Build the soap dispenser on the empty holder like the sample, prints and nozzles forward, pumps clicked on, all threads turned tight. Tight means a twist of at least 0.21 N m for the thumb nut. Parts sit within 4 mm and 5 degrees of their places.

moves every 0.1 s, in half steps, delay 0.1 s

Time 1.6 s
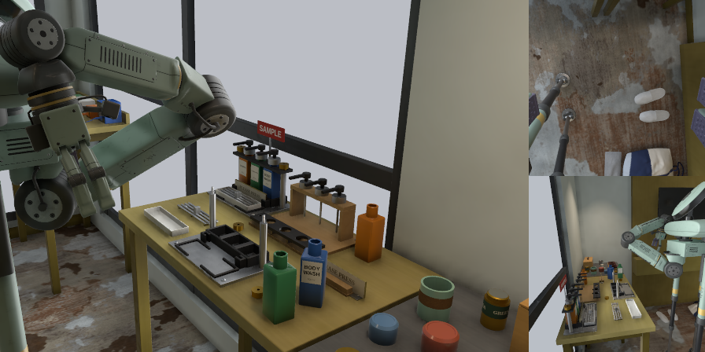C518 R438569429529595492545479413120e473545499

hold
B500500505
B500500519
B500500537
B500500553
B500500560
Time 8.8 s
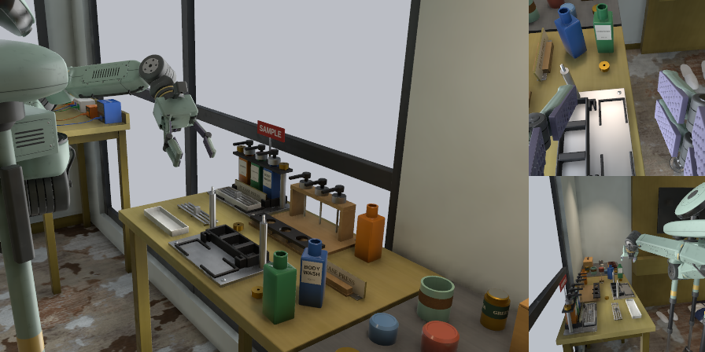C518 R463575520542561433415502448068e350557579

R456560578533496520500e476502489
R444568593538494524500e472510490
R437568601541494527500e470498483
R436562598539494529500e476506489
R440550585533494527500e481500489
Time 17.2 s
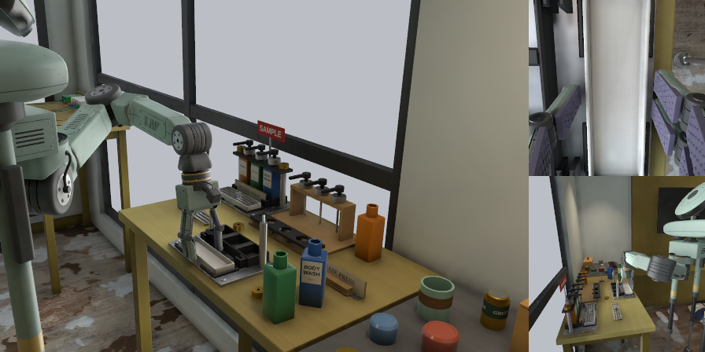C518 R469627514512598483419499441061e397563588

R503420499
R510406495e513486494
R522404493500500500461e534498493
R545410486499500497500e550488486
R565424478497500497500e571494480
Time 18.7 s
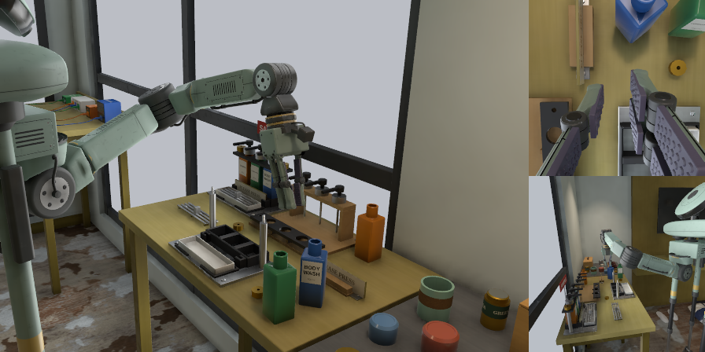C518 R519592499518595473419499441022e439559567

R586552473496498494500
R567572479496500494500
R545584488498500495500
R524582493
R510570497
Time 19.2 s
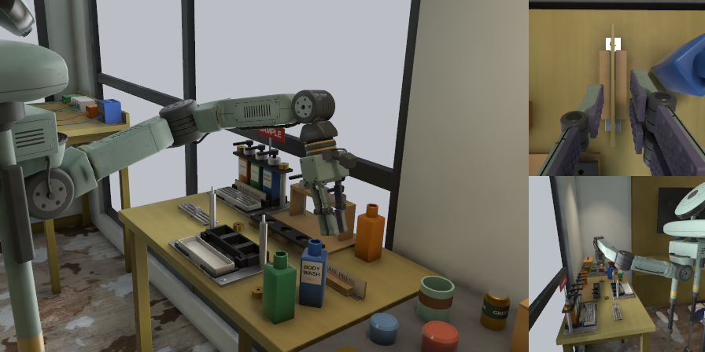C518 R539605493521593470420499441022e452567559

R504550499
R500524500
hold
hold
hold
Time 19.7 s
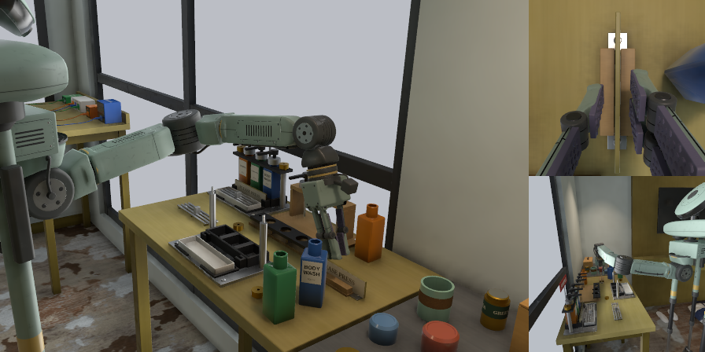C518 R540616492522593470420500440022e452573560

R500510500
R501522498
R501528498
R498526499
R498522499
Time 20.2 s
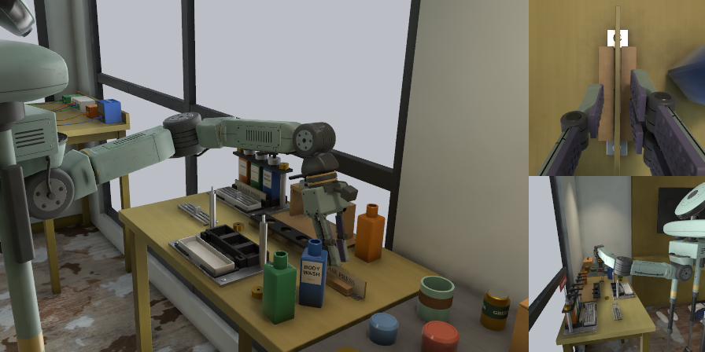C518 R540620492522593470420500440022e453574560

R500520500
R500512500
hold
R500500500
R500500500500502500478
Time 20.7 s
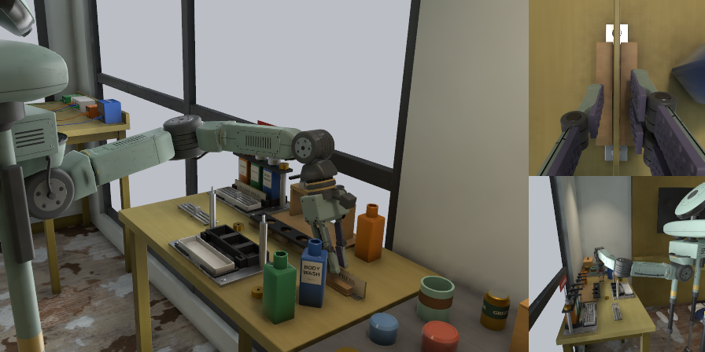C518 R540624492522593470420500440022e452576561

hold
R500500500500500500500
hold
hold
hold
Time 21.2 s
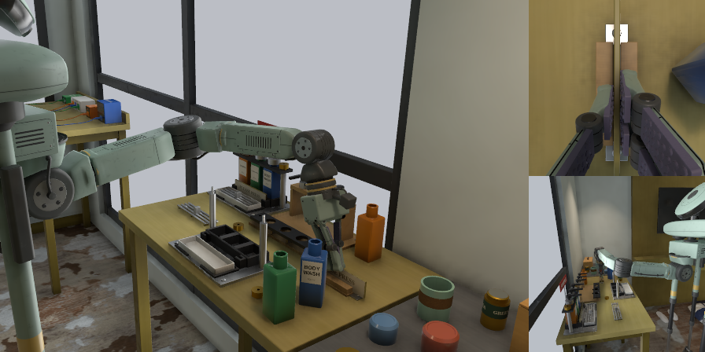C518 R540624492522593470419500441005e452576561

hold
hold
hold
hold
R500484500
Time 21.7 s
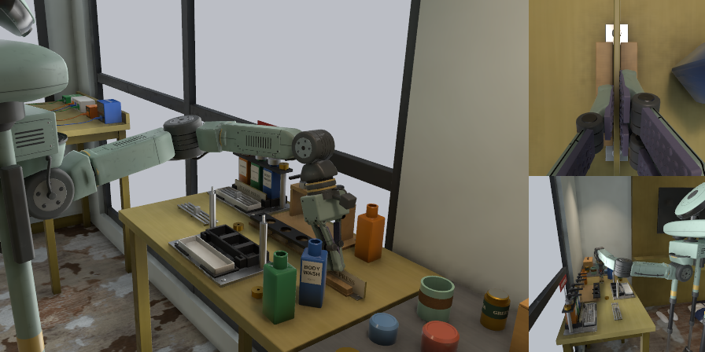C518 R540624492522593470419500441004e452576561

R500468500
R500454500
R499444502
R492428504
R485414507
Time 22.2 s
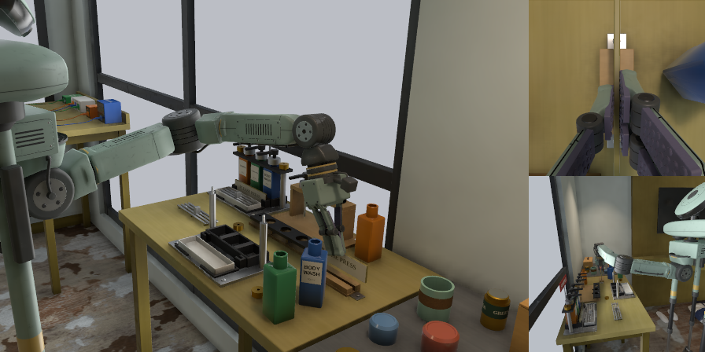C518 R540613492522593470419500441004e452572560

R465408515
R446416526
R426434535
R414454539
R406472543
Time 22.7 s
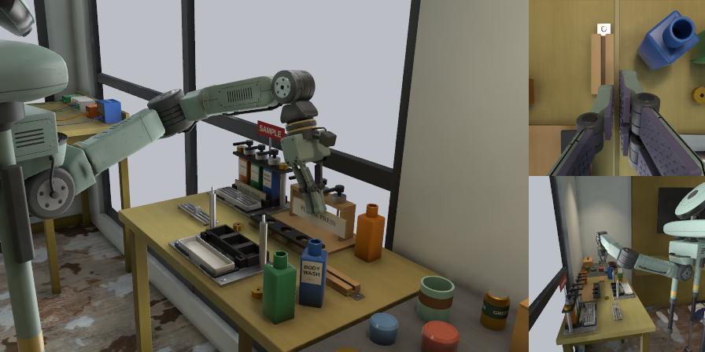C518 R527593498523593471420501441004e444562565

R404484544
R403488546
R402490548
R400492547
R401498546
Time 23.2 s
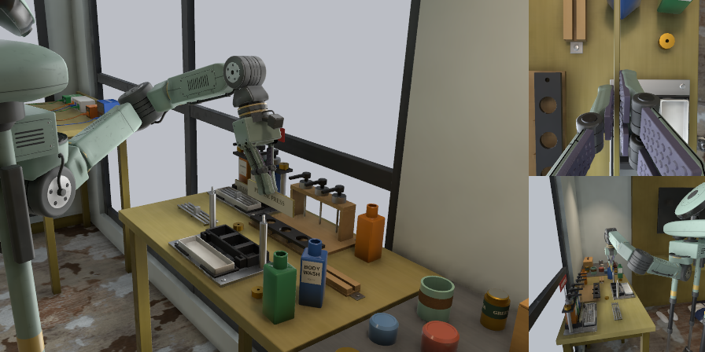C518 R502588510523593470420501440004e422560579

R406514543
R414536539
R433564534e431556533
R453584524499500502500
R473594512
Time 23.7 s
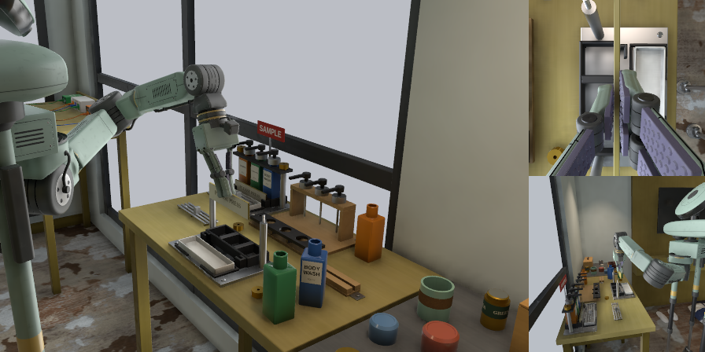C518 R480597519522593470420500441004e400568589

R488588504
R497566501
R500544500
R498524499
hold
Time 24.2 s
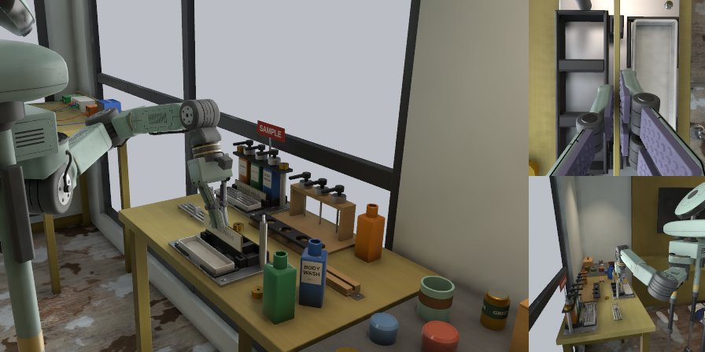C518 R478615520522593470420500441004e395579592

hold
hold
R501506503
R501516503
R501522503
R499522502
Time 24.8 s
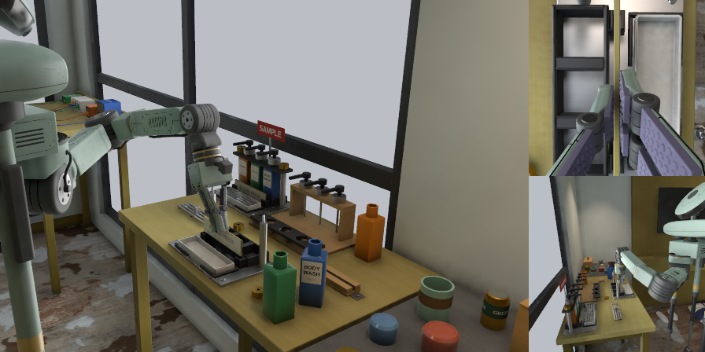C518 R478617521522593470420500441004e394581592

R500522500
R500520500
R500518500
R500512500
R500506500
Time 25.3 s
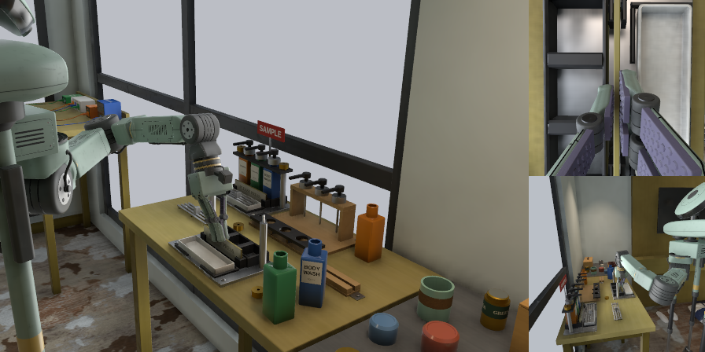C518 R478623521522593470420500441004e394584593

hold
hold
R500500500500500500510
hold
hold
hold
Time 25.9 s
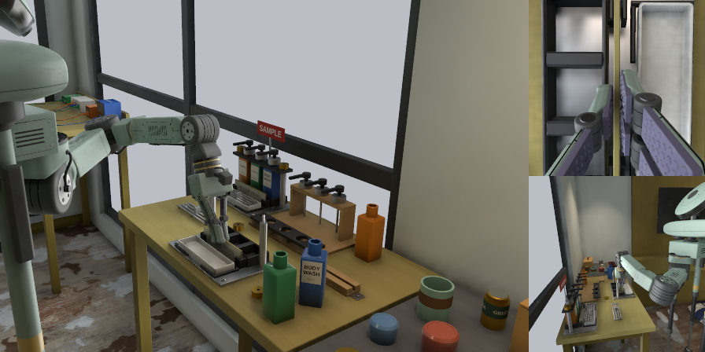C518 R478623521522593470420500441009e394584593

hold
hold
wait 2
R500482500
R500460500
R499434502500498500500
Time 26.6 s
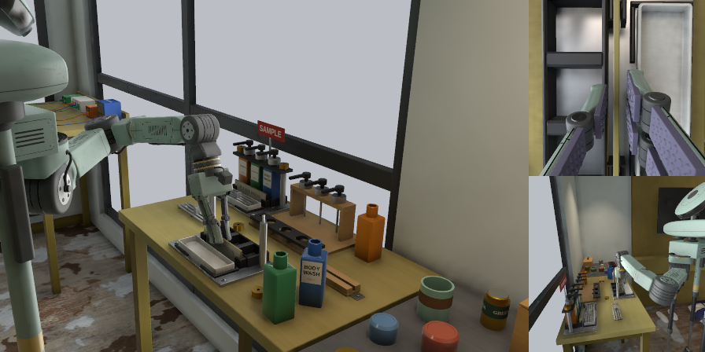C518 R478621521522593470420500441016e394582592

R497414508500494500516
R492404523500482500500
R485406541499468502500
R477428564501450504500
R471450583501436504500
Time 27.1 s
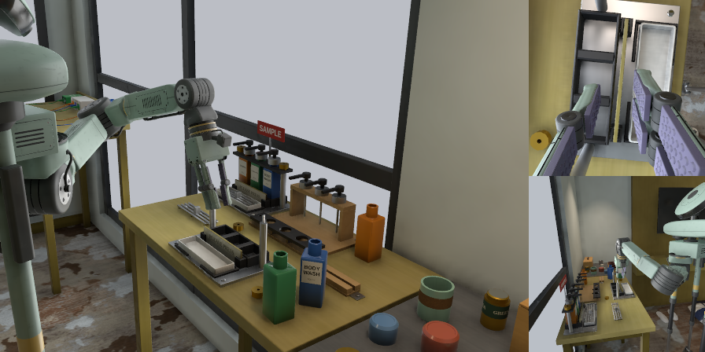C518 R475598527526593474431499427032e386569591

R464476595501426504500
R460492607501418504500
R460502607501416504500e409472476
R461508605502416505500e425472473
R461518603502418507500e434468470
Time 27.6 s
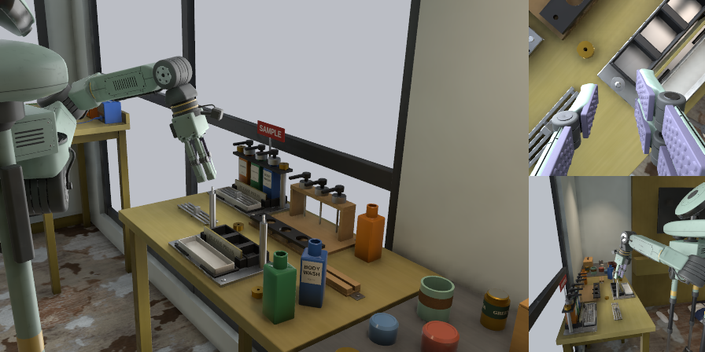C518 R466594550533594494487498401032e366562587

R463528599502422505500e445468470
R467550588501432504500e459482479
R470572574501442504500e471496487
R480588550501460503500
R490586528502478501500
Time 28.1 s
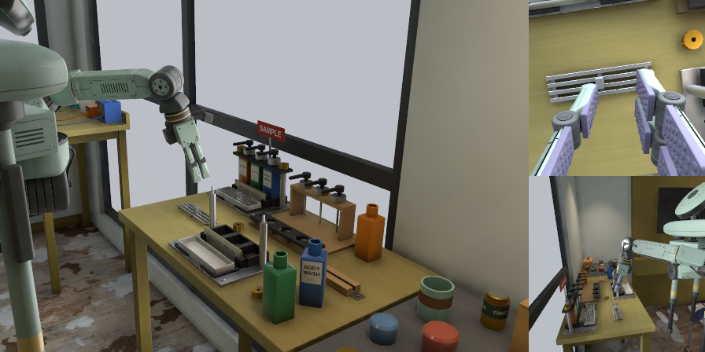C518 R457604575526596514551499414032e353557581

R496572511
R499550502502498501500
R501526498
R501508498500500500500
hold
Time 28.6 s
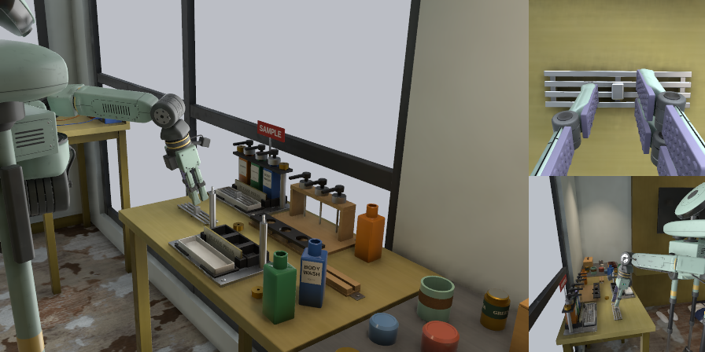C518 R455620578523596518560500420032e352561582

R500500500
R500502500
R500510500
R500518500
R501524498
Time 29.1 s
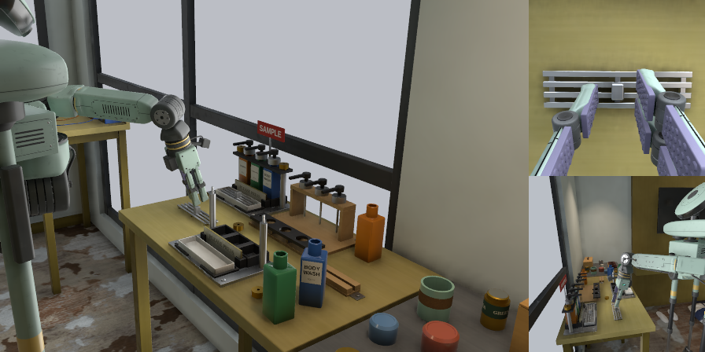C518 R455621578524596517560500420032e352561582

R501524498
R500522500
R499518502
R500512500
hold
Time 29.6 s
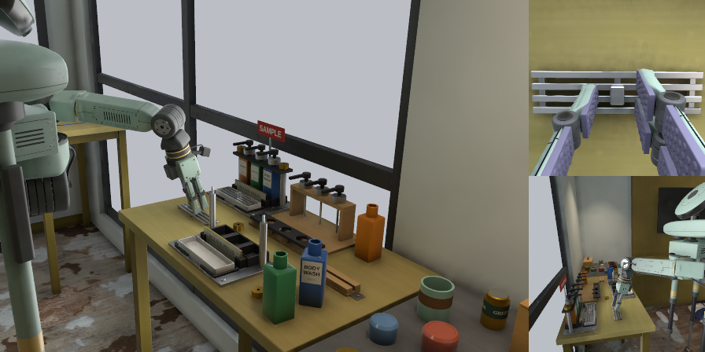C518 R455627578523596517559500420032e352564583

R500500500
R500498500500500500475
hold
R500500500
hold
